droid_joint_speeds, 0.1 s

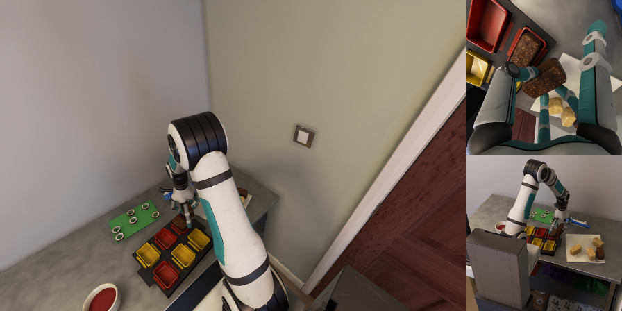R joints 13 31 111 -1 39 88, 547 -111 116, 0 -1 -100, -18 -98 1, 43, tips 0 -30 147, 97 -32 142, 17 24 146, -17 24 147, -102 -33 139. Torso joints 727. Base. Camera 3 125 866, 55 -56 -62, -71 -70 0

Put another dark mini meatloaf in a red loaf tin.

[-0.47, -0.15, 0.27, 0.04, -0.18, -0.11, 0.82, 0.000, 0.000, 0.000, 0.000, 0.000, 0.000, 0.000, 0.000, 0.000, 0.000, 0.000, 0.000, 0.000, 0.000, 0.000, 0.000, 0.000, 0.000, 0.00]
